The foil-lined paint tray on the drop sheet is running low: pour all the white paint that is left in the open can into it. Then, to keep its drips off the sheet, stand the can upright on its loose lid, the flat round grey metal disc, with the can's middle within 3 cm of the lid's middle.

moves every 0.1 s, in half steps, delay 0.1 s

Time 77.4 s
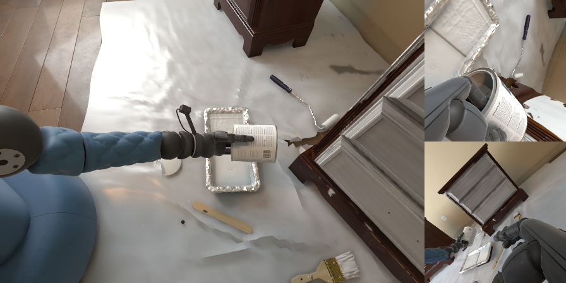C560 R417597184501520598599513497096t517487622i529606623m506607625r482607621e338535125 L529624325598483491481413454000t517468623i524452624m506453622r487450621e432558285

L526528477533516539500
L521522482532516533500e507498537
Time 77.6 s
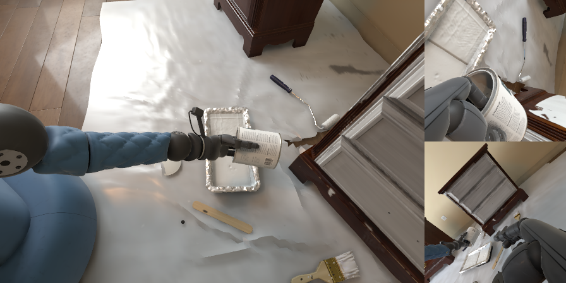C560 R417597184501520598599513497096t517487622i529606623m506607625r482607621e338535125 L532628322599500485492418443000t517468623i524452624m506453622r487450621e433557285

L514512485525514524500e500498553
L506508487519512517500t503471488i498521489m500501500r500505498e498496555
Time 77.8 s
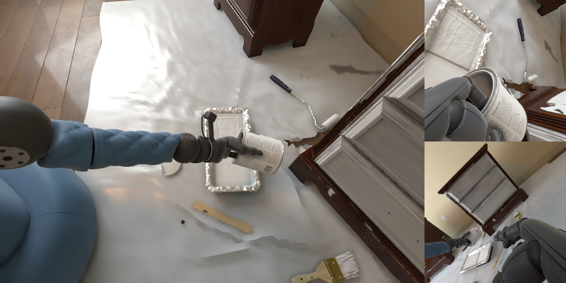C560 R417597184501520598599513497096t517487622i529606623m506607625r482607621e338535125 L535632319597515480498425434000t517468623i524452624m506453622r487450621e434557289

L501510486517512515500e506494544
L501510484519512517500e514492532
